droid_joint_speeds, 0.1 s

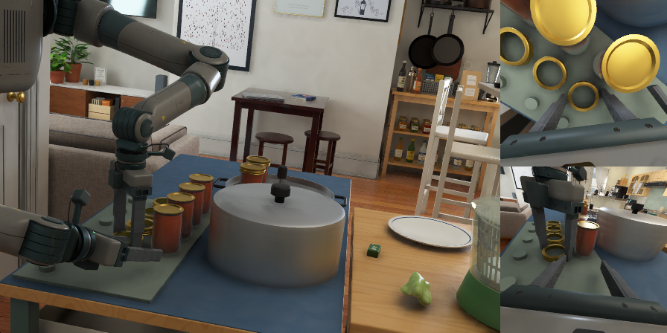R joints 47 30 -71 72 -48 50 -93, 616 -2 42, -5 94 -35, 100 5 0, 86. L joints 77 22 -106 104 73 -73 154, 526 56 24, 0 0 -100, 93 -38 0, 86. Torso joints 856. Base. Camera 1390 -833 535, -51 82 -25, 83 55 10

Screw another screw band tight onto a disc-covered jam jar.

[0.00, 0.00, 0.00, 0.00, 0.00, 0.00, 0.00, 0.33, -0.01, 0.00, 0.01, -0.01, 0.02, -0.01, 0.07, 0.47, 0.000, 0.000, 0.000, 0.00]
